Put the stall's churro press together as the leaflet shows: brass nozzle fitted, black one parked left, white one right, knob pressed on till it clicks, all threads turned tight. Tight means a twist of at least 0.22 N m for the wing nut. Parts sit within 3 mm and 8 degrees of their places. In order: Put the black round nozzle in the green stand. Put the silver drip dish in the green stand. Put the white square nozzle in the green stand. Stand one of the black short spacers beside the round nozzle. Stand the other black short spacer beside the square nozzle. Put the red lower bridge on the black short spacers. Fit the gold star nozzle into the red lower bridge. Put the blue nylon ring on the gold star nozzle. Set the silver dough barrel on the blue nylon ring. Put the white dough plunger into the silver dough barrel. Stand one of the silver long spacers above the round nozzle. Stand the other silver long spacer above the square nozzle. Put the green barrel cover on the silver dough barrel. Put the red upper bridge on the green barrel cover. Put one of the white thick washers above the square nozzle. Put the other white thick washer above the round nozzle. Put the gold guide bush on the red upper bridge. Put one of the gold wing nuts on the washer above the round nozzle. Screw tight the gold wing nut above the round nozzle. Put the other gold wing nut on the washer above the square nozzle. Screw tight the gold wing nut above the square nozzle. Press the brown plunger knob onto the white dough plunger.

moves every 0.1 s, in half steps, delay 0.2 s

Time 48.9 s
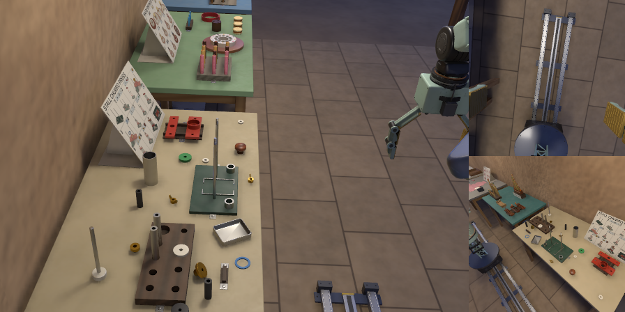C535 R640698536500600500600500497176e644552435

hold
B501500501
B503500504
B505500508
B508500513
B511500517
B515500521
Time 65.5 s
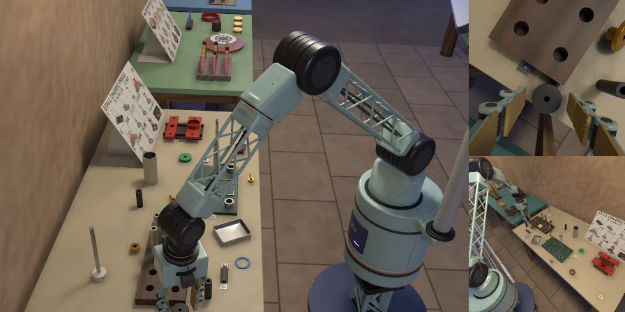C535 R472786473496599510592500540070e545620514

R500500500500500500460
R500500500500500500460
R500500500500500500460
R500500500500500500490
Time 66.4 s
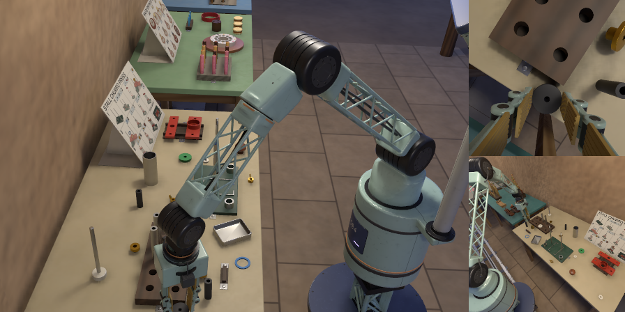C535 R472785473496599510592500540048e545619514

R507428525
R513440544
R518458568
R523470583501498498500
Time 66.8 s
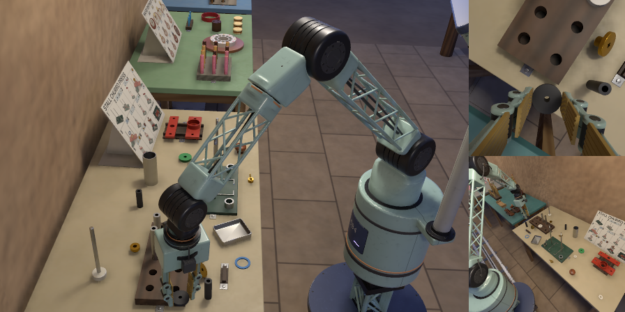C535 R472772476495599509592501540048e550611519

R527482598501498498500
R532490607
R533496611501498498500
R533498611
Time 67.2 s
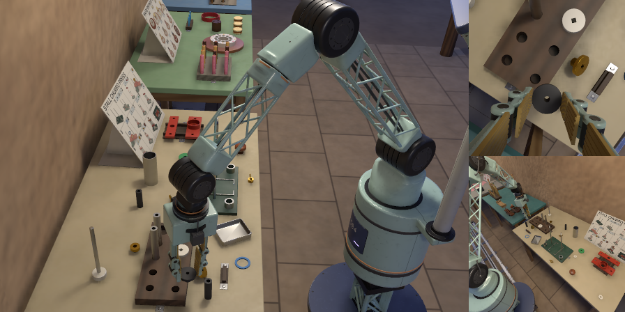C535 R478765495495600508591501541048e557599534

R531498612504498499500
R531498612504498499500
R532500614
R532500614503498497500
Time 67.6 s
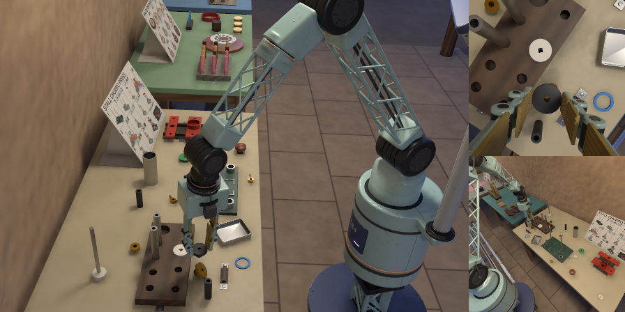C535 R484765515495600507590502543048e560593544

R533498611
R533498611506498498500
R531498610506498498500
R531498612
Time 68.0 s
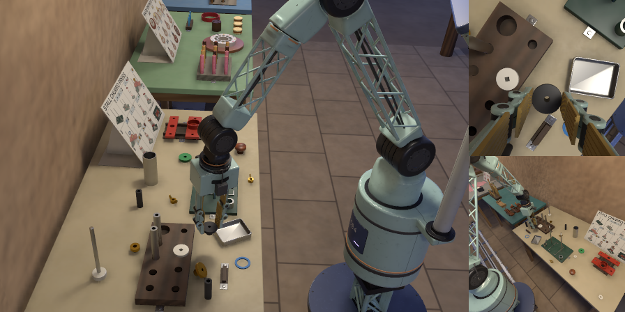C535 R491765539495600507590501544048e564587557

R531498612504498499500
R531498612
R530500608504498499500
R528500600
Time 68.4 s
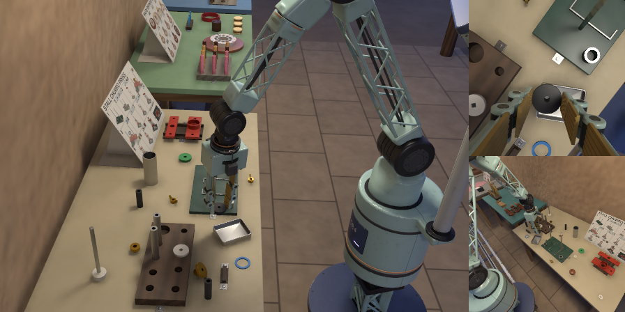C535 R498764562495600507589501546048e568583570

R523498585506498498500
R520500567
R512500547
R506500527504500499500
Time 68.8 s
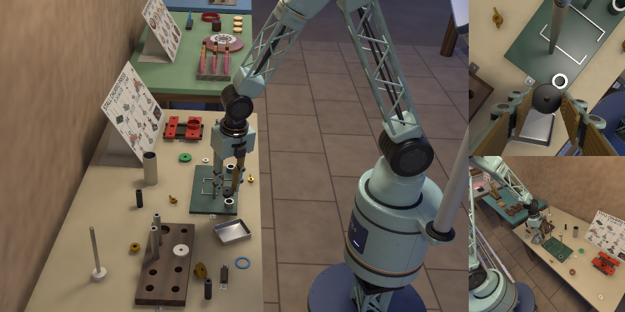C535 R504764583495600507588501547048e571580581

R502500512
hold
hold
hold
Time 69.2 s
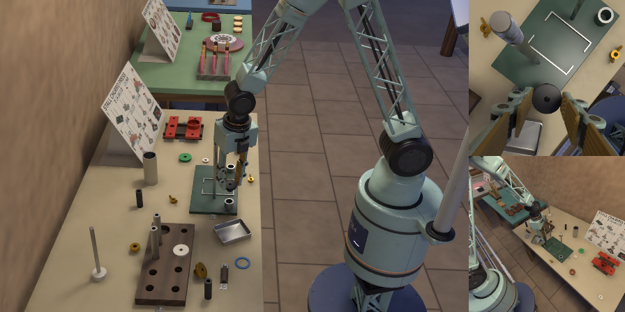C535 R506764590495600508588500547048e572579584

hold
R500508500
R500520500
R500538500
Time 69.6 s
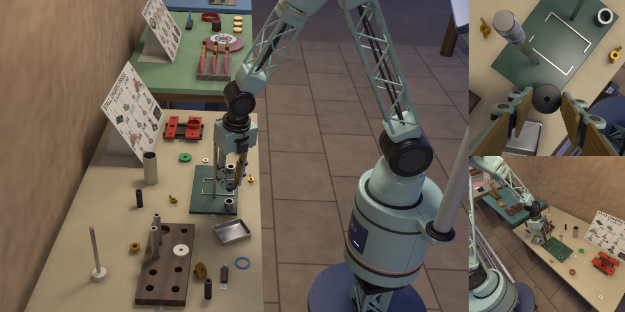C535 R506764590495599509588500548048e572580584

R500548500
R499544498
R499534498
R500524500
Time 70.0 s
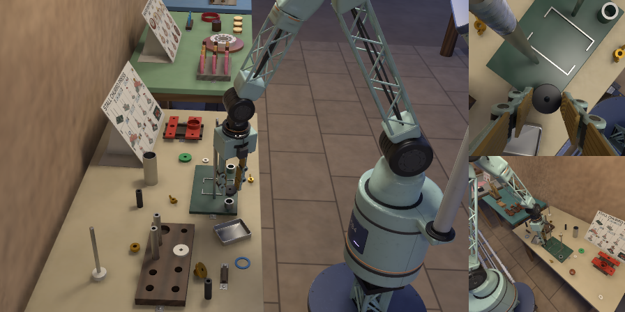C535 R505771590496600509588499548048e565583584

R501522502
R502520499
R500520500
R500516500
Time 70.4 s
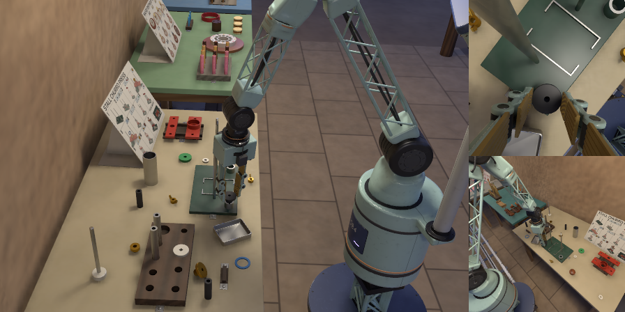C535 R505777590496599509588500547048e560586584

R500514500
hold
hold
hold
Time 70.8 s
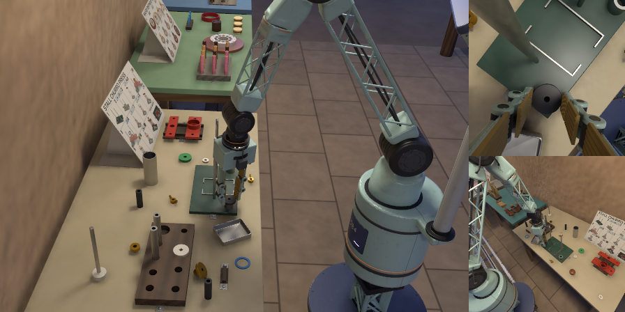C535 R505781590496600509588500547048e556588583

hold
R500500500500500500514
hold
hold
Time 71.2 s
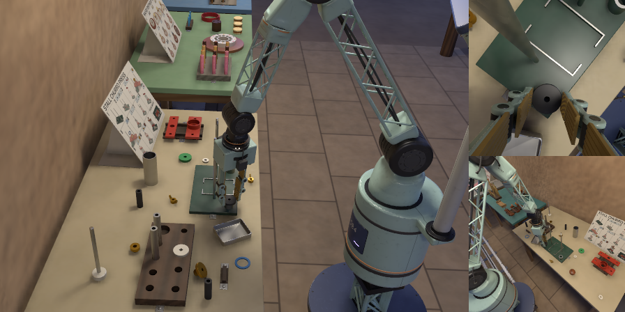C535 R506781590495599509588500547048e556589583

hold
hold
hold
R500494500
R500482500
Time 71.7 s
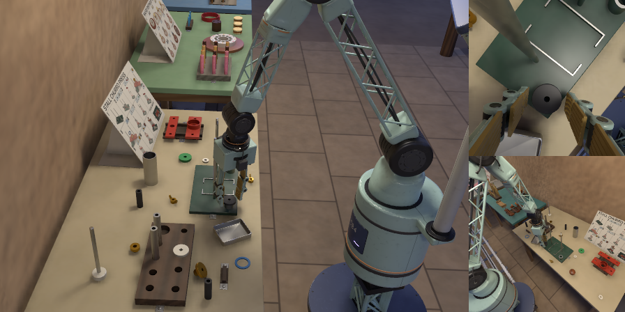C535 R506781590495599509588500548062e556589583

R500460500
R500438500
R502428499500496500500
R503434495500492500500
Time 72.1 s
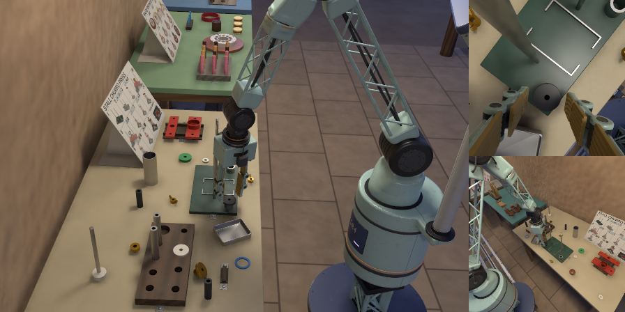C535 R505776590495599509588500548062e560586583

R503454489500484500500
R505474482499472498500
R508494479499464498500
R510506476499462498500
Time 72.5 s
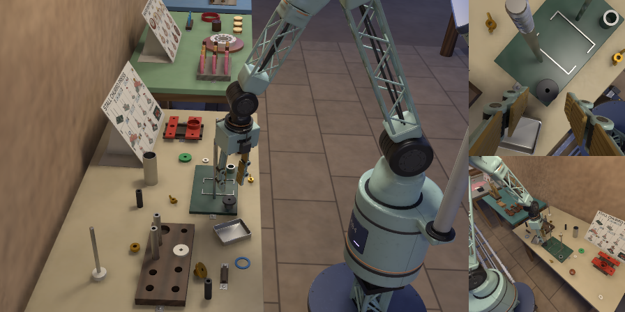C535 R506763587494599508581501558062e574578583

R509512474499462498500
R509514474499464498500
R510514476498464499500
R510514476498462499500
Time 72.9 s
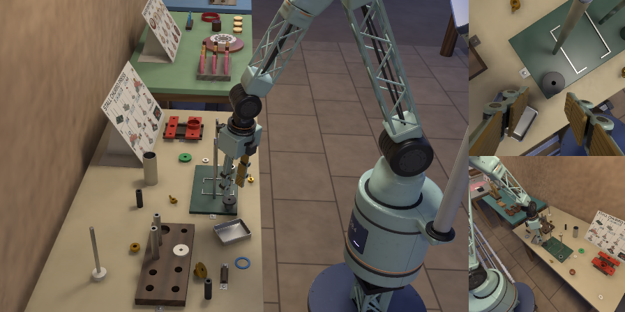C535 R508764583493600507565499576062e574578581

R509514474498462499500
R511512474498462501500
R510512476498462501500
R510514476498462499500
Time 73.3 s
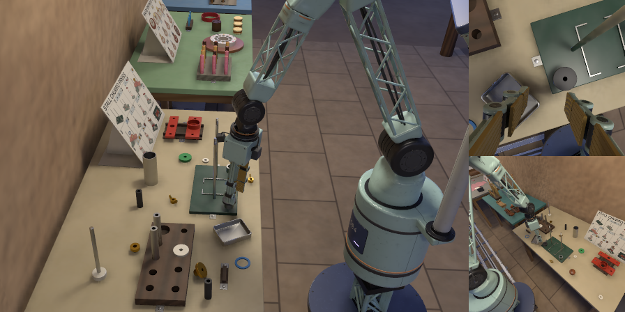C535 R510767578492600504542499591062e573579579

R510514476499462498500
R509514474499462498500
R509514474498462499500
R510514476498464499500
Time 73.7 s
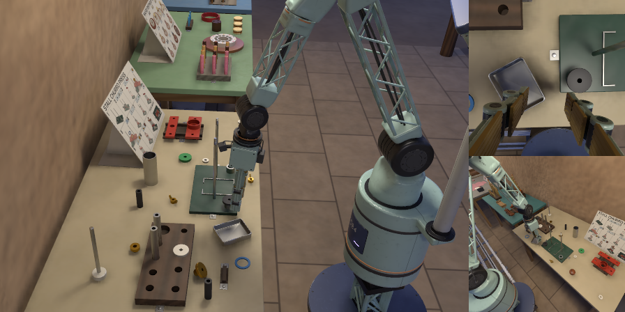C535 R512770573492600502515499599062e571580577

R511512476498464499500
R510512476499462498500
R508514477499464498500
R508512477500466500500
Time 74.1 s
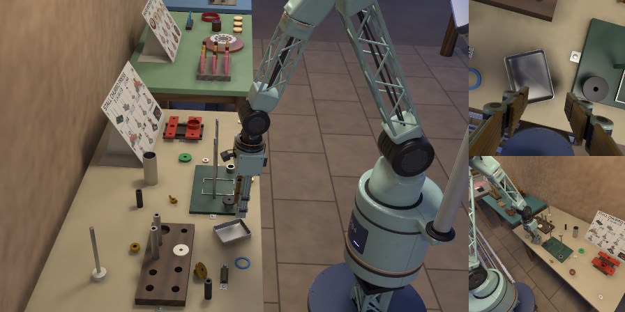C535 R514773567492600499487500599062e569581575

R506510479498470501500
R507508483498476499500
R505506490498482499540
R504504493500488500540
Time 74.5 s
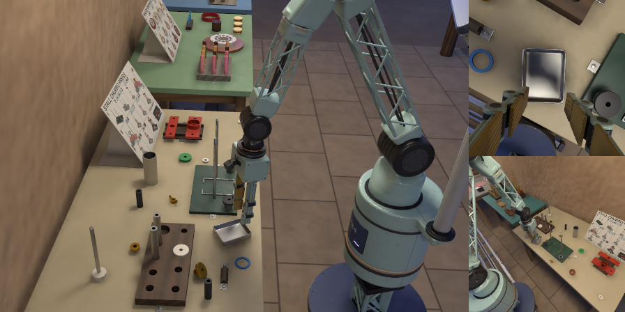C535 R516775563493600498464499593062e567582573

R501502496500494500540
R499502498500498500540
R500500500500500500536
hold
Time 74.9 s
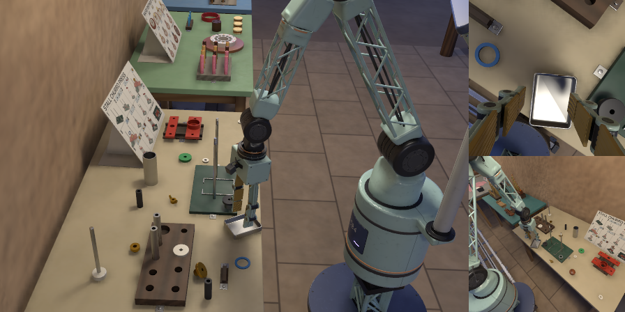C535 R516776562493600497457499590080e567583572

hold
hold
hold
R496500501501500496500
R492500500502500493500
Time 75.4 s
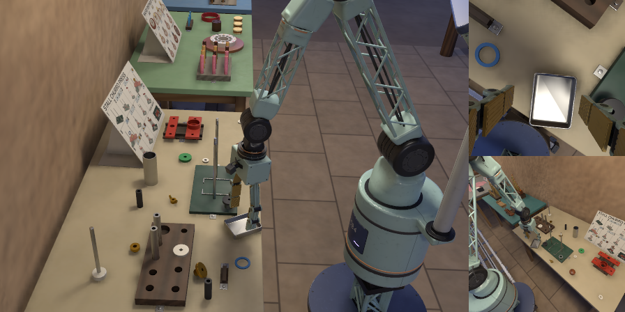C535 R516776562493600498457499590109e567583572

R483500499504498486500
R478500496509498481500
R472502496512498478500
R472502498512496478500
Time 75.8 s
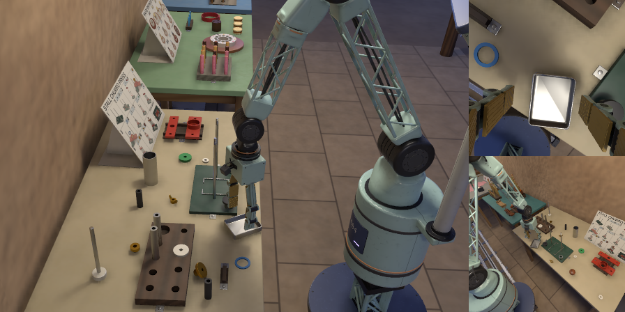C535 R514776561500600499456501590109e564584571

R475500499509496483500
R479500500509498487500
R487500500506498492500
R492502500505498494500
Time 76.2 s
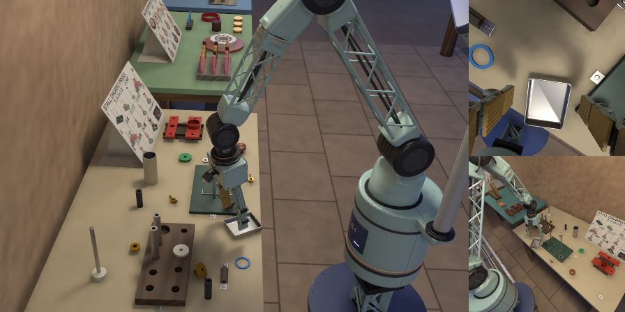C535 R508776561515599507454501589109e556590568

hold
hold
hold
R500510500500502500500
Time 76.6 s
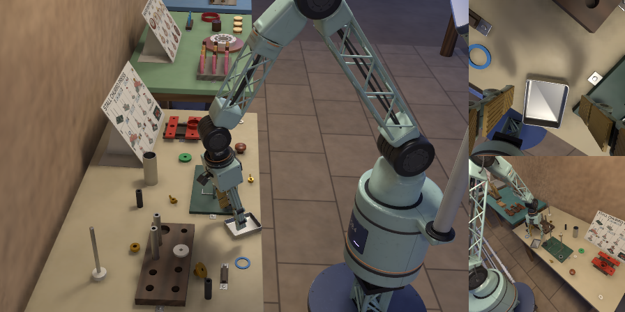C535 R507776561518598510454500589109e552593566

R500520500
R500536500
R502546499
R500546500
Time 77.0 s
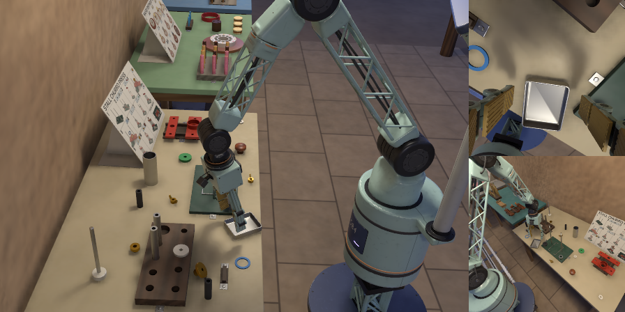C535 R507779561519598510454500589109e551594566

R500536500
R500524500
R500518500
hold
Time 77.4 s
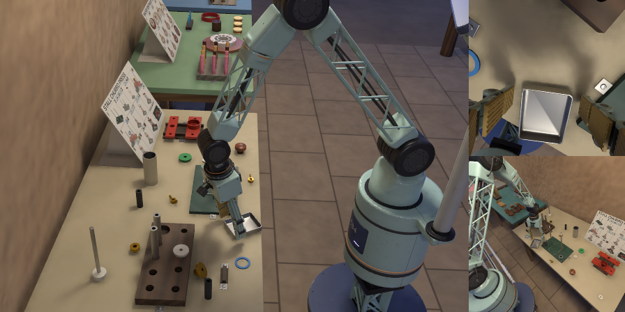C535 R507788561519598510454500589109e544599564

hold
hold
R500500500500500500460
R500502500500500500460
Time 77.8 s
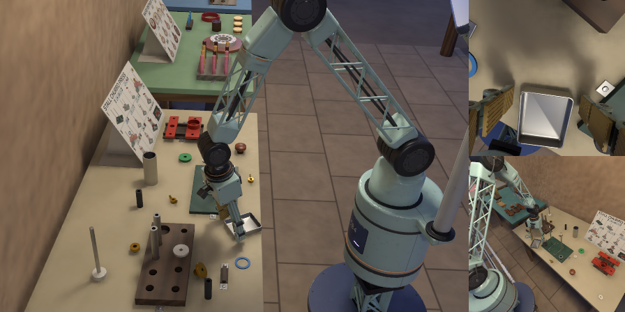C535 R507789561519598510454500589109e543601564

R500500500500500500460
R500500500500500500460
R500500500500500500460
R500500500500500500490
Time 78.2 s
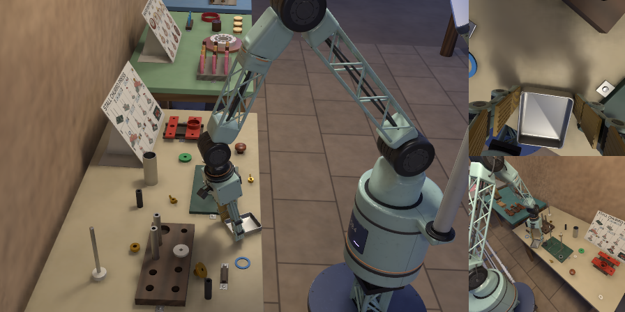C535 R507789561519598510454500589086e543601564

R500498500500500500490
R500488500500500500490
R501472502
R499442504500502500500
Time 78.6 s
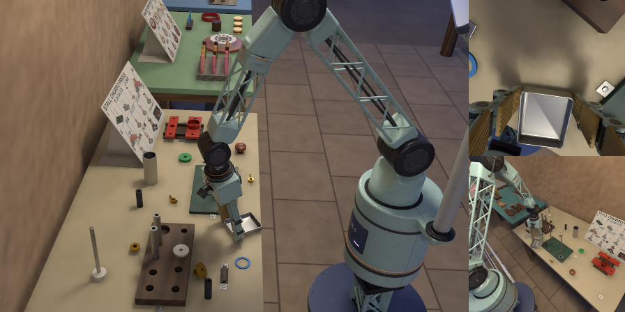C535 R507789561519598510454500589085e543601564

R497418509
R493400517499504498500
R489394524501506498500
R486392531501508496500
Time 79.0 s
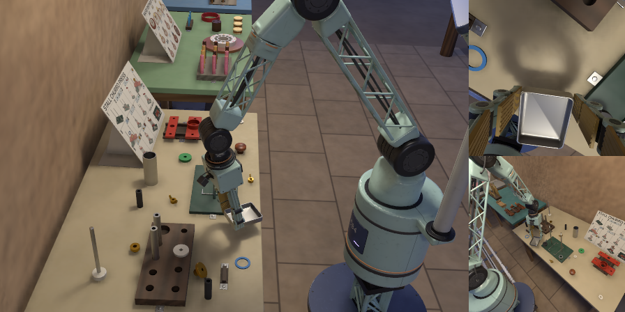C535 R507776562518598509455500589085e551594566

R487394533501508498500
R485394534501510498500
R485394534501510498500
R486394536501508498500
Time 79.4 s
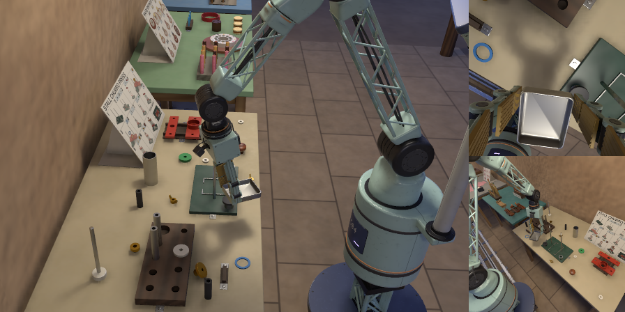C535 R504753569518598507460500592085e565584573

R486394536501508498500
R484396536503508497500
R482402537503510497500
R484416538503510497500
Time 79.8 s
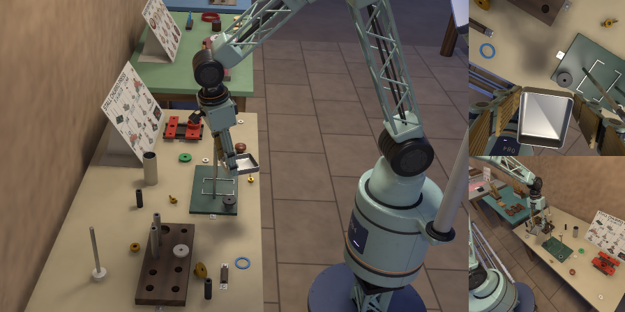C535 R501731576518598506467501594085e578577579

R486434538501508498500
R485456534501508498500
R485472534501508498500
R482486543501510498500
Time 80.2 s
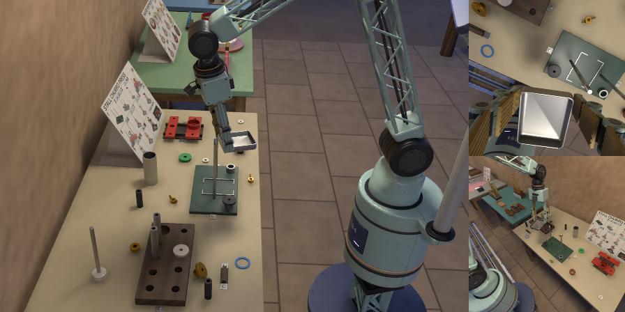C535 R498714584520598504474501596085e584574584

R476492559502514499500
R467498577502520499500
R462498589502524499500
R464502588502522499500
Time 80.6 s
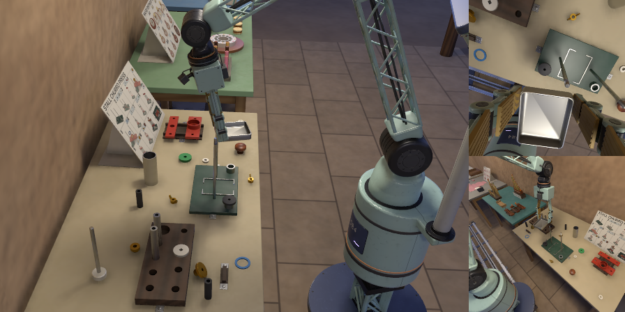C535 R494712594521598503482501598085e582575587

R469506578502518501500
R475508562504514501500
R481514548504512501500
R486528529504508501500
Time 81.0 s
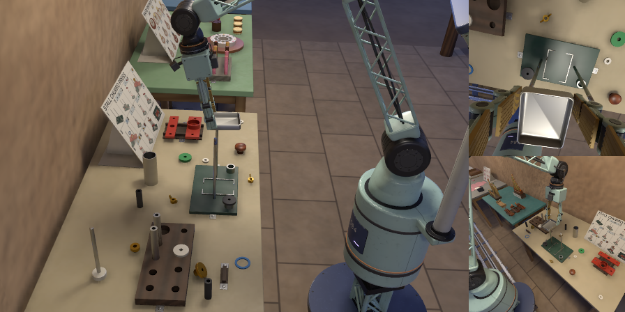C535 R487712611522598499497502600085e575578596

R493544517
R496572507
R499594502
R498608501
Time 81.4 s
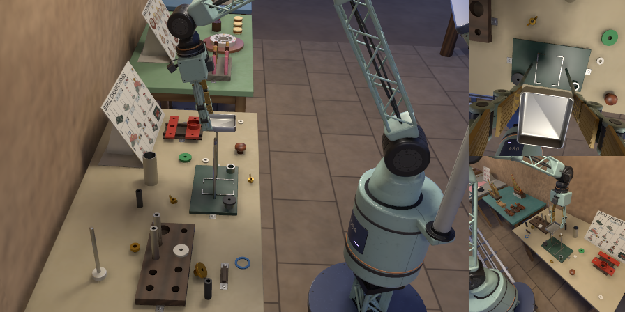C535 R484719617522598499502501600085e569581600

R500612500501502502500
R502610499
R499608498
R501604498
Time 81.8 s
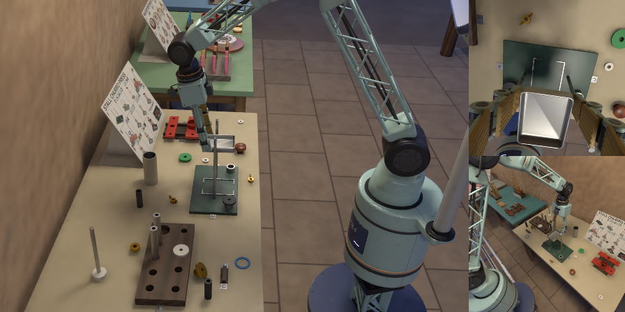C535 R484742617522597499503500600085e559588601

R500598500
R500582500
R500564500
R502540499
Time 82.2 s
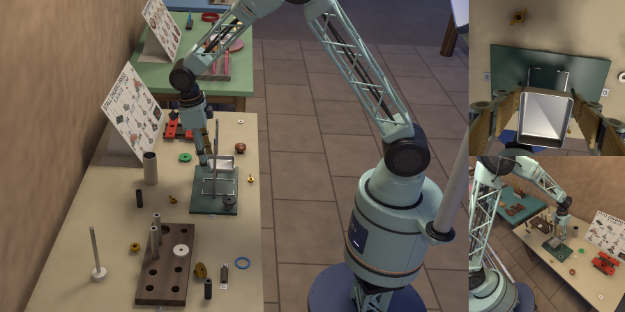C535 R484764617522598499503500600085e548596603

R500524500
R500508500
hold
hold
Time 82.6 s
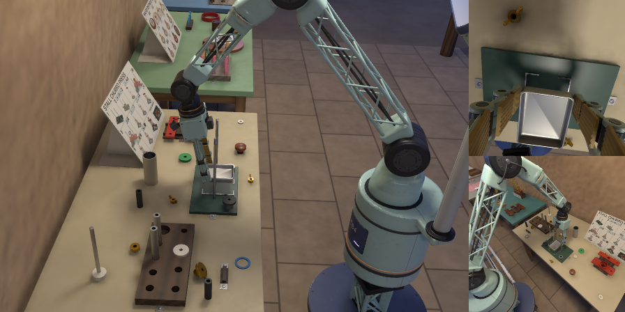C535 R484772617521598499503500600085e543600604

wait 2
R500512500
R500524500
R500542500500498500500
R502548499501498502500
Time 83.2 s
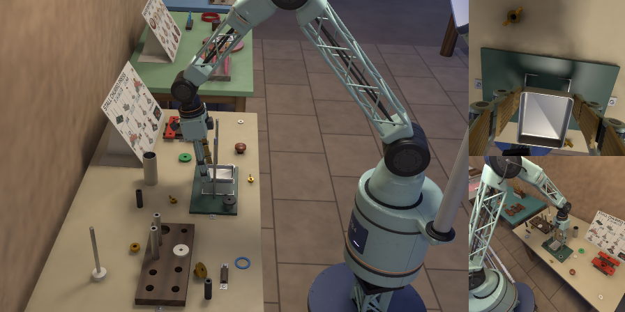C535 R484773617521598499503500600085e542601604

R500546500
R502532499
R500522500
R500514500
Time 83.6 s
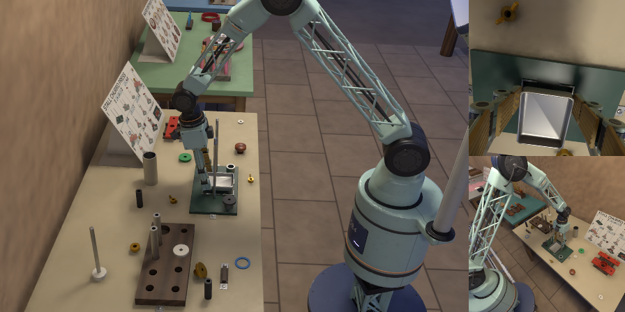C535 R484783617521598500502500600085e537605605

R498508501
hold
hold
R500502500501500502510
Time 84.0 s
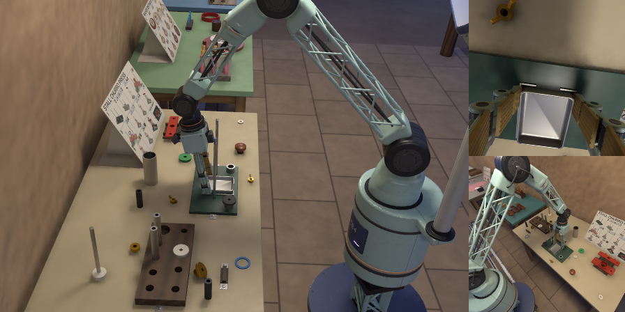C535 R484786617521598500502500600085e535607606

R500502500501500502509
hold
hold
R500498500
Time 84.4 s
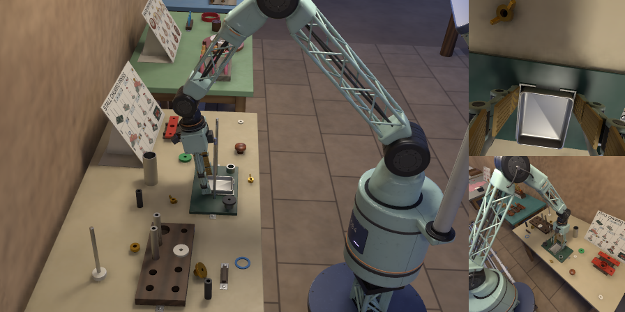C535 R484786617520598500502500600095e535607606

R500488500
R498472499
R489450499
R477440501
